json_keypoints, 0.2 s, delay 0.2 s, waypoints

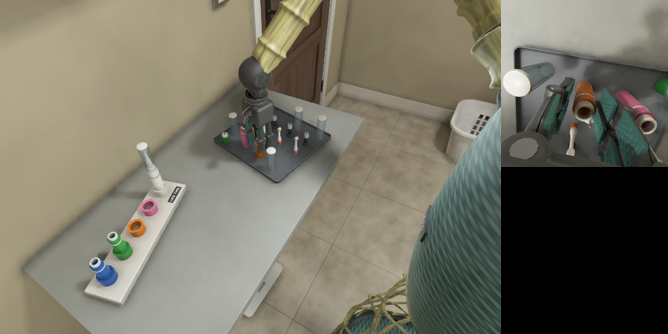R 649 -276 70, 0 0 -100, 91 -42 0, 40. Base. Camera 290 367 724, 37 -59 -72, -88 -46 -7
{"arm": {"points": [648.8, -275.9, 190.4, 621.8, -263.4, 70.4, 675.8, -288.5, 70.4]}, "base": [0.0, 0.0, 0.000]}

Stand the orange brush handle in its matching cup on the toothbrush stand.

{"arm": {"points": [648.5, -276.7, 190.7, 639.6, -272.1, 70.6, 658.4, -280.9, 70.7]}}
